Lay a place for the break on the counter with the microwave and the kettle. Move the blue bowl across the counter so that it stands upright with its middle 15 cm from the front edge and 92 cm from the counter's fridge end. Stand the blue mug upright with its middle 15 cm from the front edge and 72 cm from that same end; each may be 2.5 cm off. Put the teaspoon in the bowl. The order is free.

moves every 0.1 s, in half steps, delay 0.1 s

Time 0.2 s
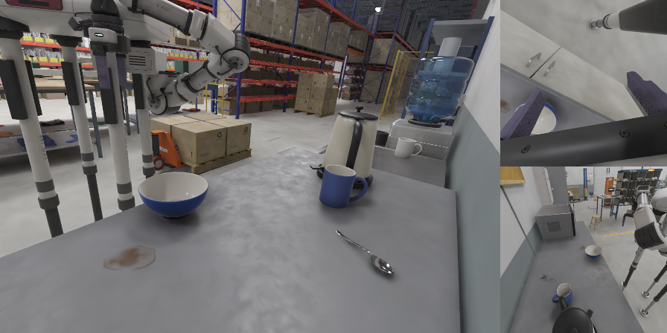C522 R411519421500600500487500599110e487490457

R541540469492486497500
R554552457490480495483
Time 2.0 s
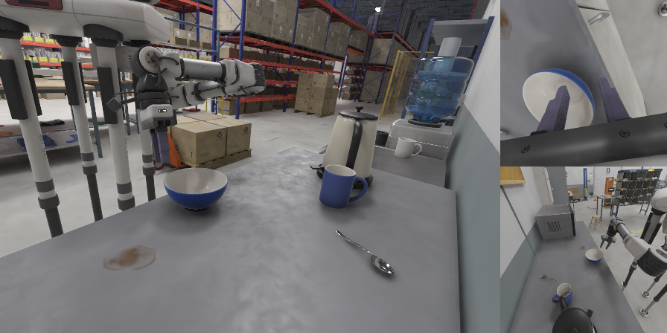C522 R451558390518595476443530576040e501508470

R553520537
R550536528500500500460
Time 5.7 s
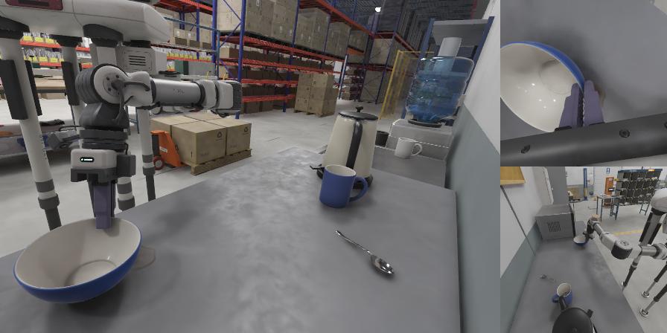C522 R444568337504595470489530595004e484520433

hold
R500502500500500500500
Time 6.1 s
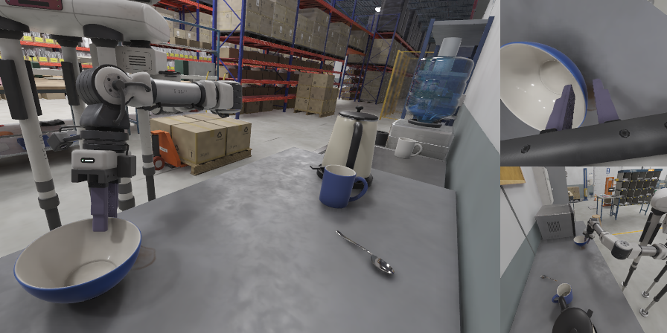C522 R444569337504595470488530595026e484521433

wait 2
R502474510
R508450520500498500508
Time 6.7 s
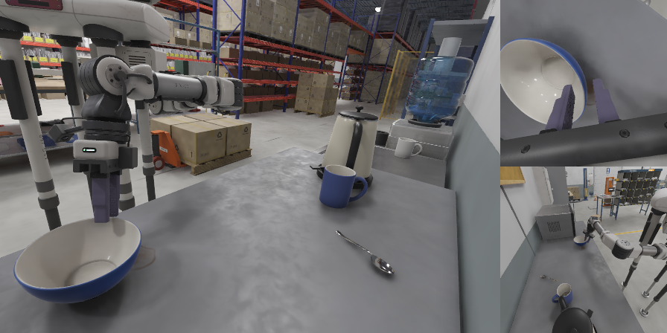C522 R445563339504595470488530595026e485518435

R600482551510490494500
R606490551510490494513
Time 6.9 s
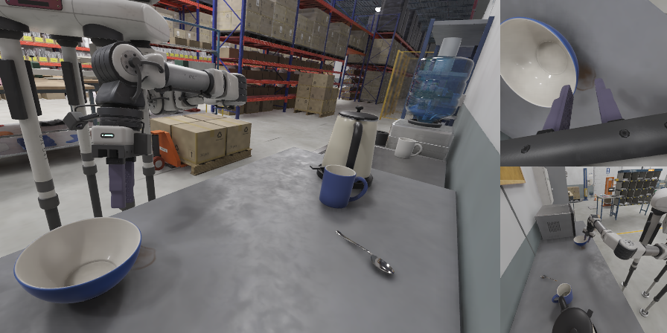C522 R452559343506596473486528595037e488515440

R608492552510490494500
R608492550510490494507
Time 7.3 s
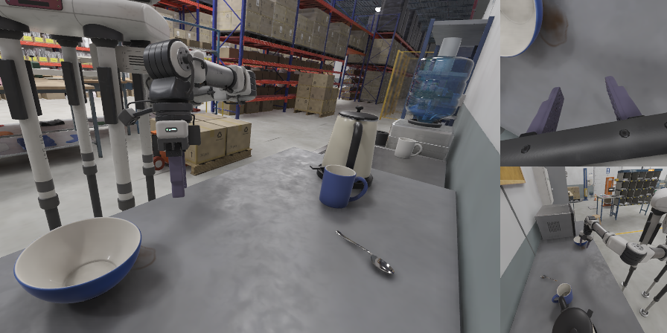C522 R475557354512597480480522596057e494513451

R608492552510488494500e519496542
R608492552510488494508e517500538
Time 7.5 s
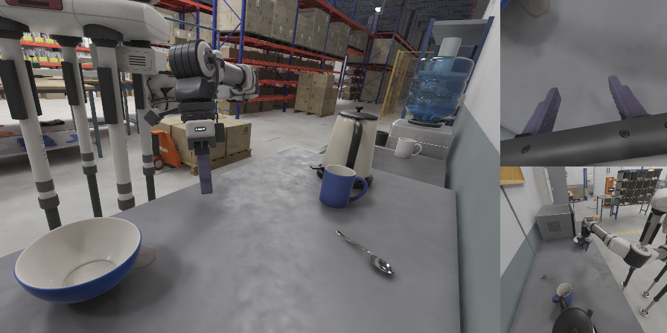C522 R489557361516598486476517596066e497512458

R608494550510490492500
R606494551512490491508
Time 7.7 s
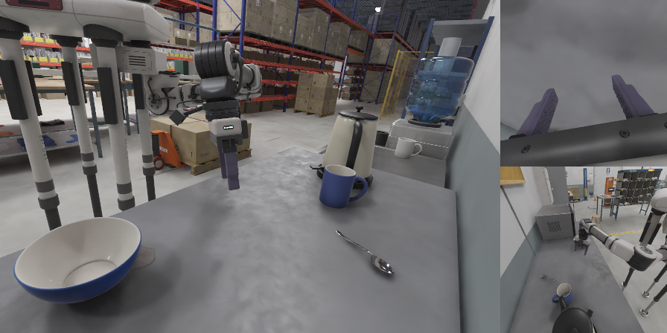C522 R498556365518598489473515595074e498512460

R606492551510490492500
R608492550510488494508
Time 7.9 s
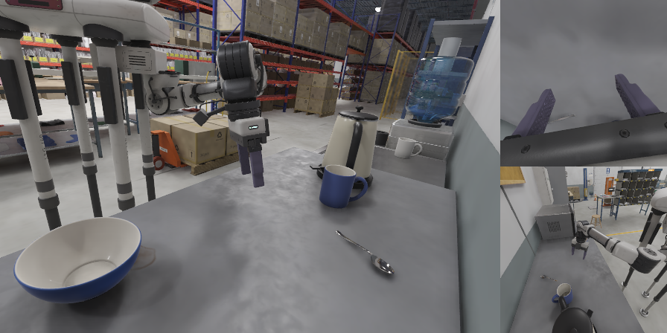C522 R509555370521598494471512595082e499511463

R608492552510488494500
R606492551510490494508
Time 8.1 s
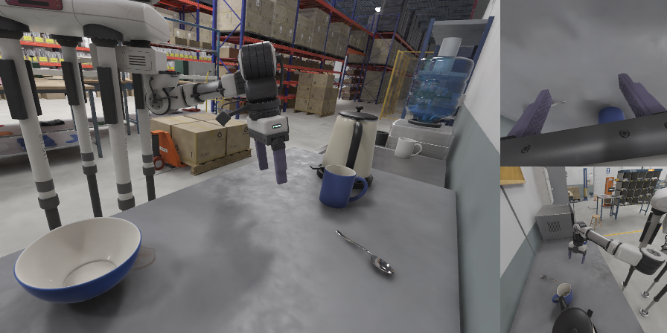C522 R520554376523597498467509594090e500510466

R606492551512490491500
R606492551512490491508
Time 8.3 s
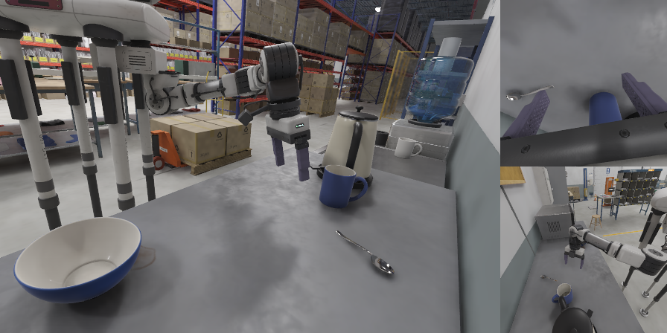C522 R531554381525597503463507593098e500509467

R606492551510490494500
R601492549509490494504
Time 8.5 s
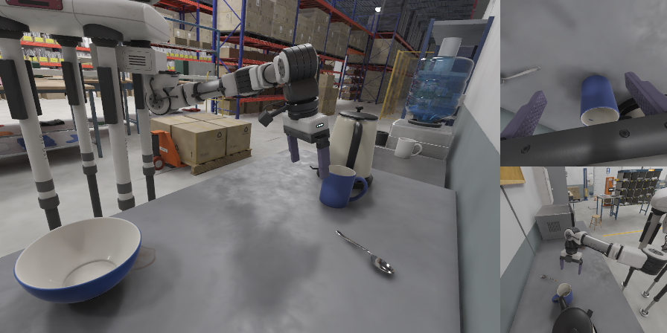C522 R542553387527596508460504592106e500509467

R579494538508492493500
R553494525506494493500
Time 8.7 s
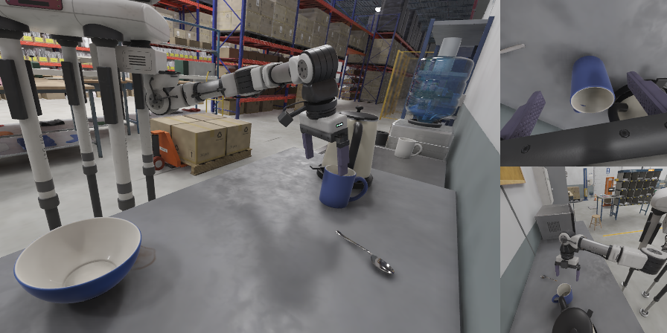C522 R553552392528595512457501590110e500509466

R526496511
R510498503
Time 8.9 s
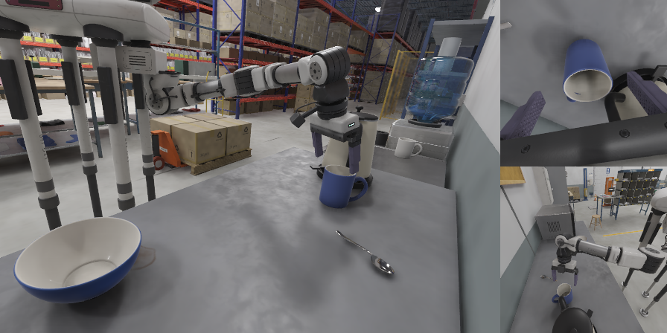C522 R559551395530594515455500589110e499509465

hold
hold
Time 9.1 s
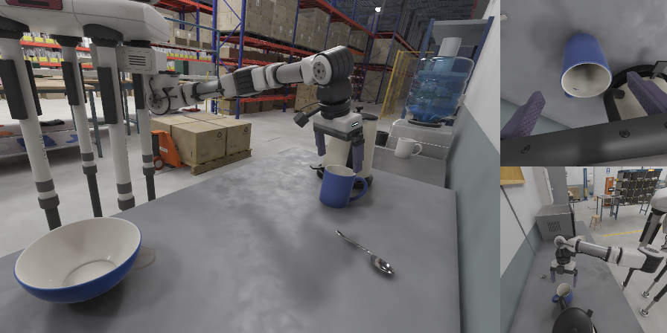C522 R561551396530594516454500589110e499509464

hold
hold
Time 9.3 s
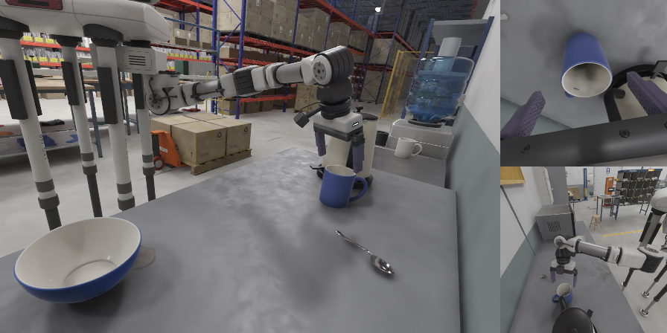C522 R561551395531594516454500589110e499509464

R506524504
R512548508
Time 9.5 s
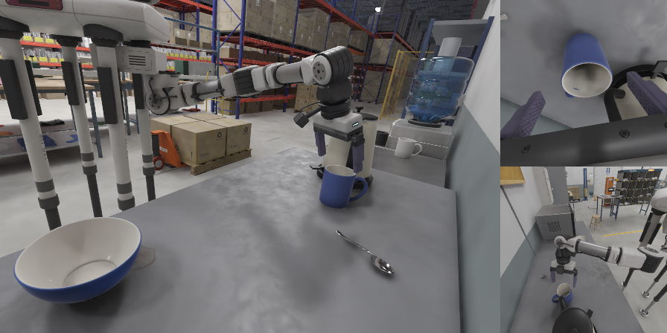C522 R561553396531594515455500589110e500510465

R518566514
R520566514500500500460
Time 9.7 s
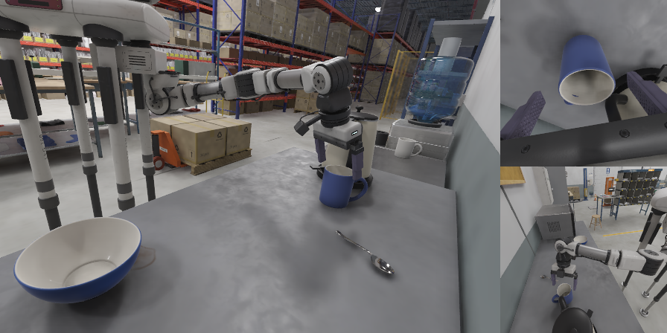C522 R562558396531594516454500589110e500511465

R517558511500500500460
R514546508500500500460
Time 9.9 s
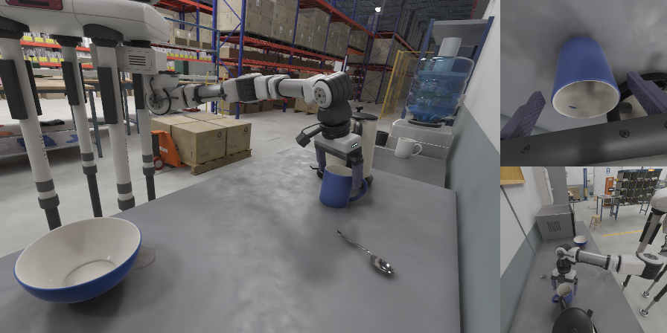C522 R564565398531594516455500589110e502515467

R507528506
R503510503500500500460
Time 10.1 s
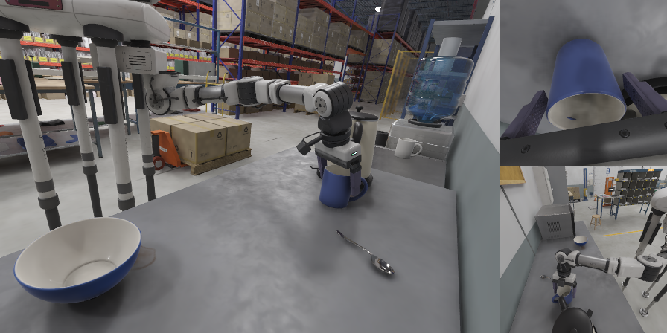C522 R566569399530594516454500589093e502517467

R500498500500500500460
R500498500500500500490
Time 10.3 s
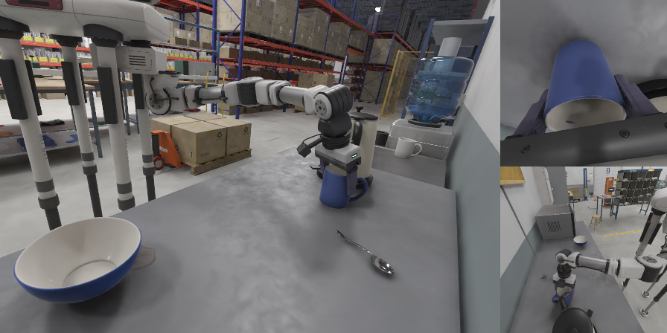C522 R566570399530594516454500589079e503518467

R500498500500500500490
R500498500500500500490
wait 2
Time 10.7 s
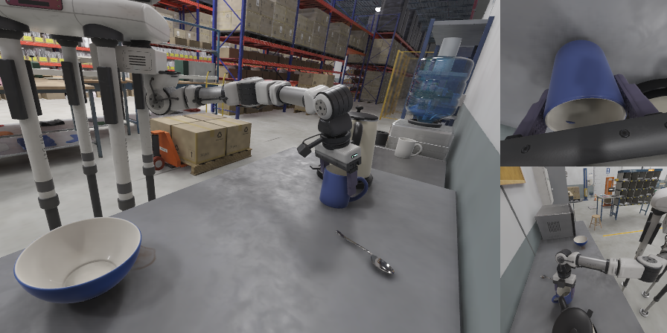C522 R566569399530594516454500589079e503518467

hold
hold
R500496500
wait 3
R498480501
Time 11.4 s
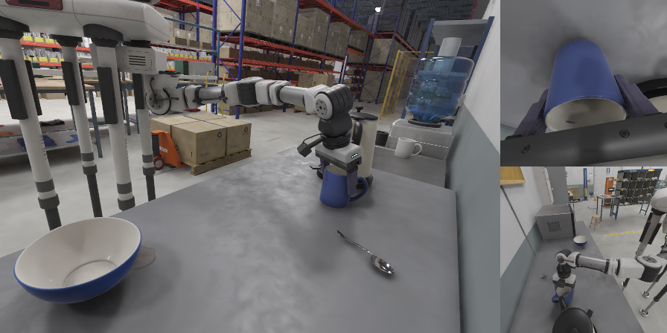C522 R566569399530594516454500589079e502518467

R498464501
R500458500
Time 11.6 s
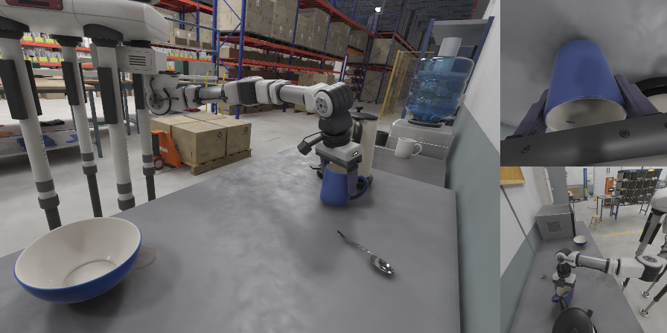C522 R566566399530594516454500589079e502516467

R500466500
R500480500
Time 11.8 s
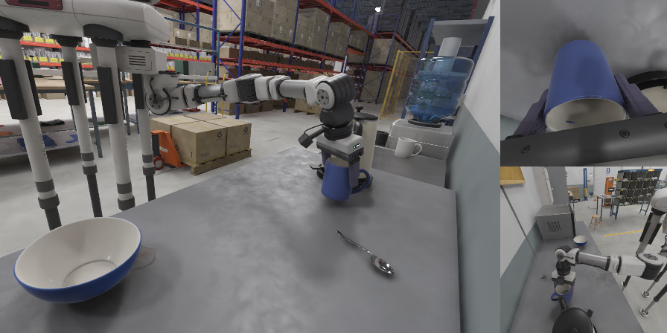C522 R566563399530594516454500589079e502515467

hold
hold
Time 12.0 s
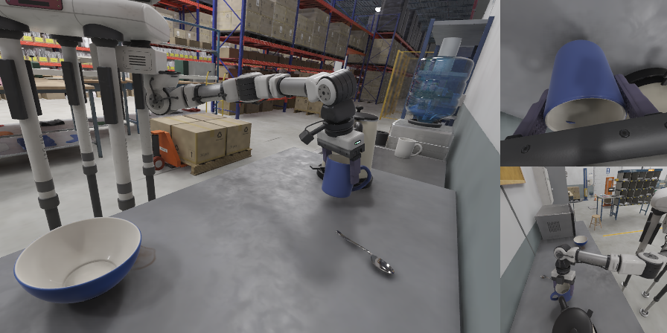C522 R566562399530594516454500589079e501514467

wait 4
R500500500
hold
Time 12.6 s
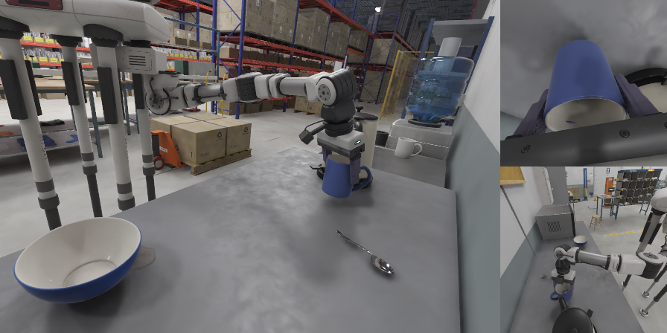C522 R566562399530594516454500589079e501514466

hold
hold
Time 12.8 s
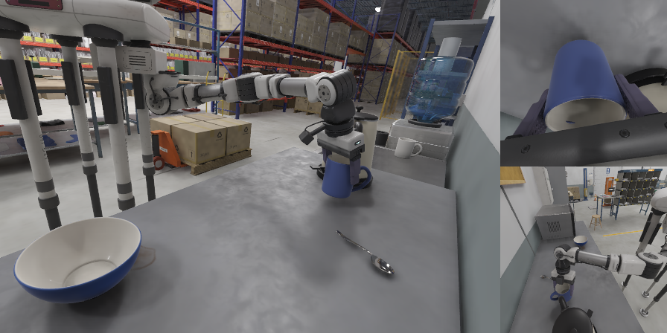C522 R566562399530594516454500589079e501514466

R472498489500498500500
R446498476500494500500
R418496466500492500500
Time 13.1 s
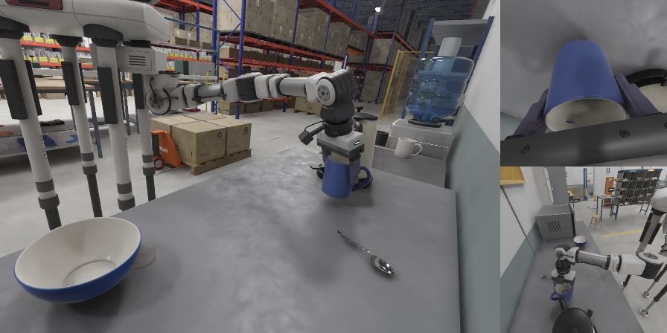C522 R564562398530594516454500589079e502514467

R403498461500490500500
R394498455500488500500
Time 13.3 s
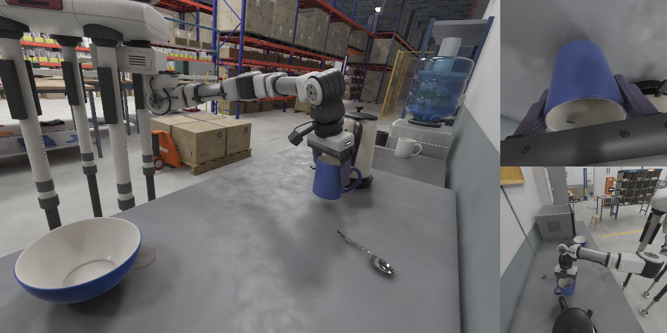C522 R553562394530594517451500587079e501512466

R392498454500488500500e492500473
R392498454500488500500
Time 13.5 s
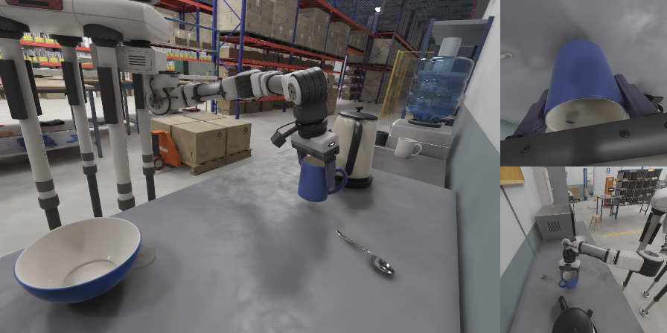C522 R542562389529594518447500585079e500512464

R394500455500488500500
R394500455501488502500
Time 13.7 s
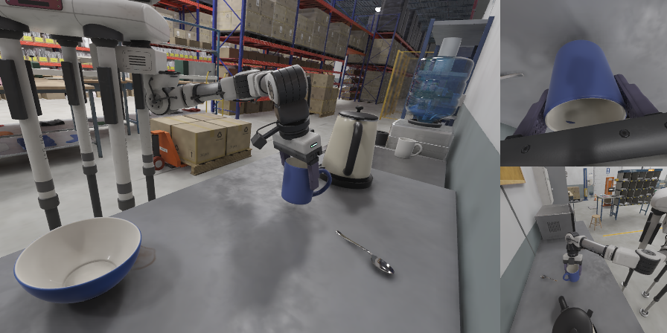C522 R534562385529594519444500583079e499512462

R393498456501488502500
R394498455498488501500e472478455
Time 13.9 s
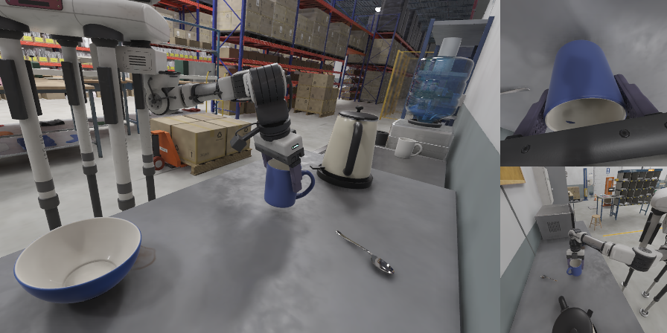C522 R523562381528594521440500580079e498512458

R394498455498488501500e468478452
R394498455500488500500e466490447
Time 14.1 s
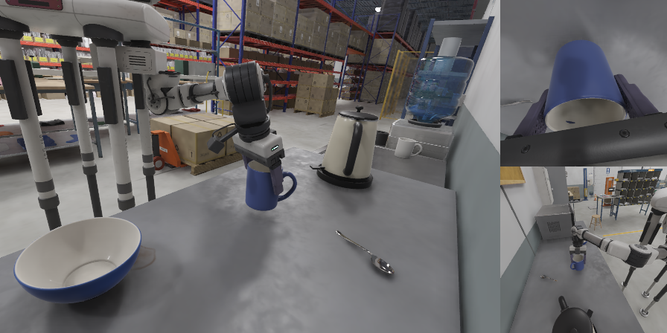C522 R512562376527594522437500578079e495511453

R393498456500488500500e465498443
R394498455500488500500
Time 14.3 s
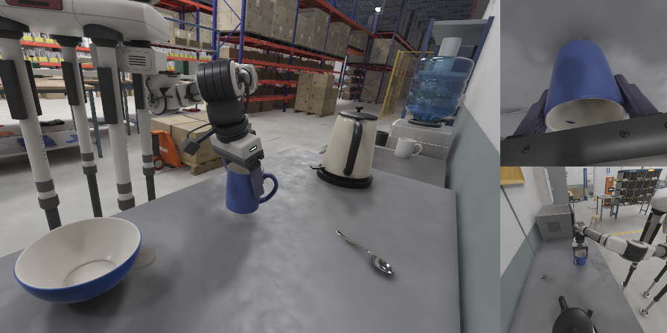C522 R500562371526594523433500575079e491509448

R400500458500490500500
R418518466500492500500
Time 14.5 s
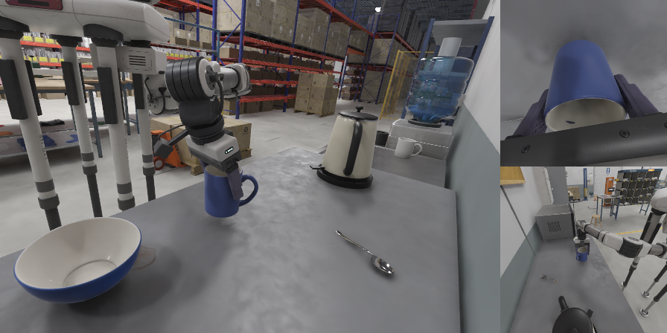C522 R489562367525594524430500572079e487509442

R446534476500494500500e475506469
R474536489e488504485
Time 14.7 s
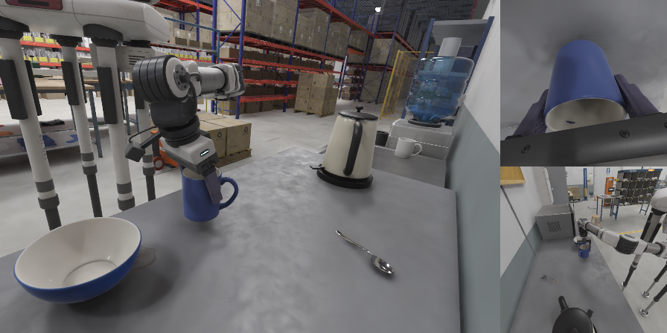C522 R480563363524594525428500569079e483510436

R491526495e494496496
R500514500
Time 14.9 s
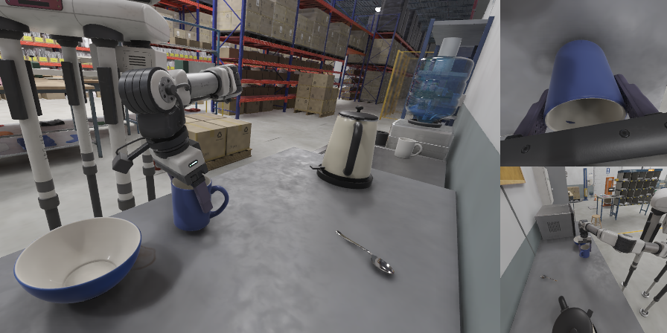C522 R477568361524594525427500568079e482511434

hold
hold
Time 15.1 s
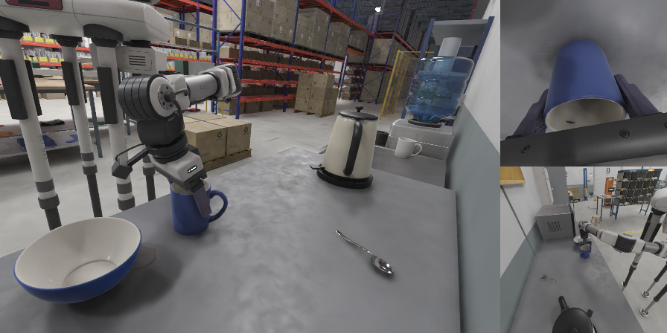C522 R477569361524594525427500568079e482510434

R500498500
hold
R500500500500500500527
R500502500
R500504500
hold
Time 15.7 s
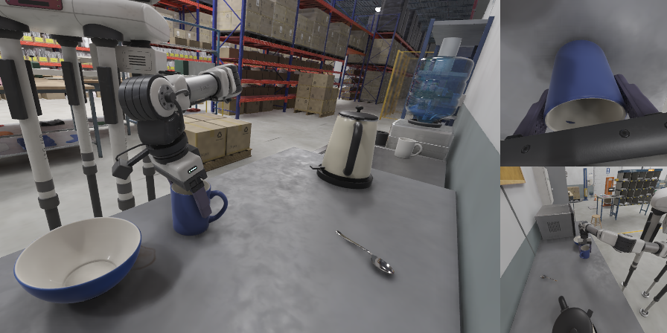C522 R477569361524594525427500568079e482510434

hold
hold
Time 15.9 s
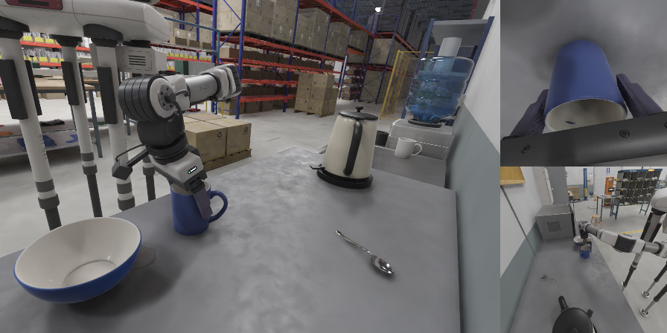C522 R477570361524594525427500568099e482511434

hold
hold
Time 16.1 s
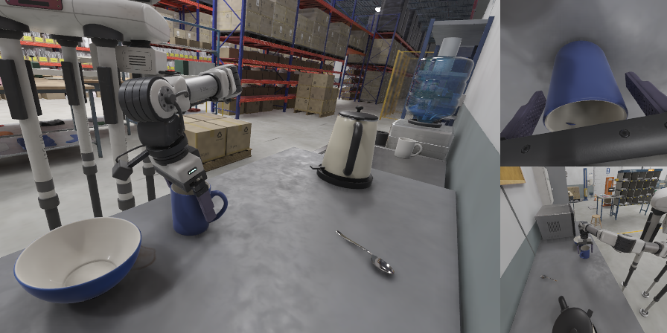C522 R477570361524594525427500568106e482511434

hold
R493474494
R489446487498498501496
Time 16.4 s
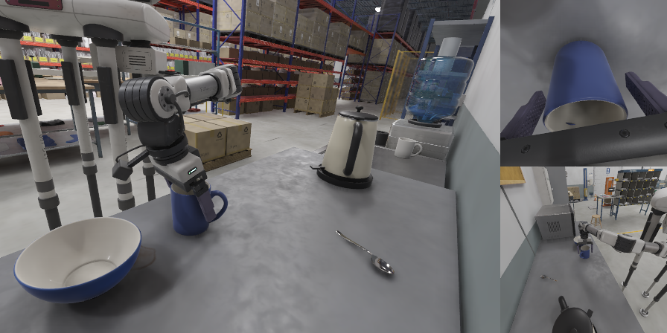C522 R477570361524594525427500568106e482511434

R494424479496494501500
R510420477492490501485
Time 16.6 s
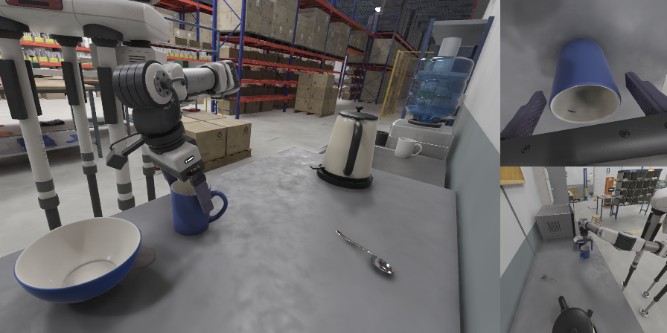C522 R475563359523594525426500568106e480508434

R542446481484482502500
R571478489478474504487
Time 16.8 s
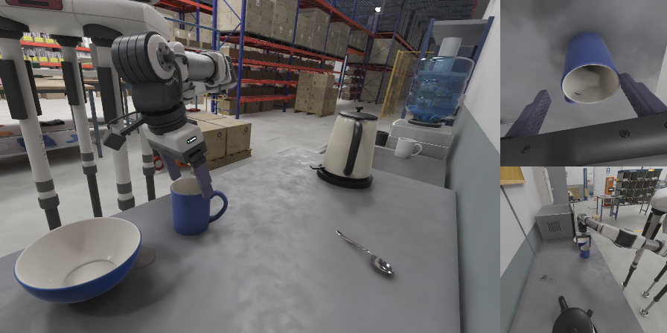C522 R477554357522595522424502564091e478505433

R588494494474470506500
R588496494474470506490
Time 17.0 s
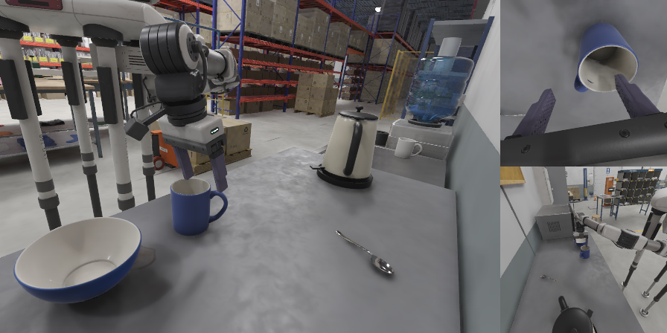C522 R486553356518597516417506556080e480505435

R588496494474470504500
R588496494474470504489
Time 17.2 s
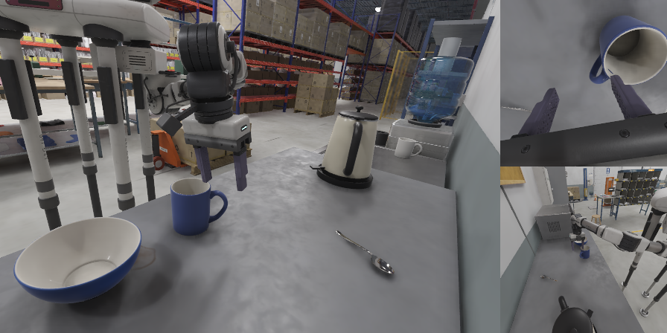C522 R495553355514599508411509545070e483505439

R590496493474470504500
R589496491474470504490
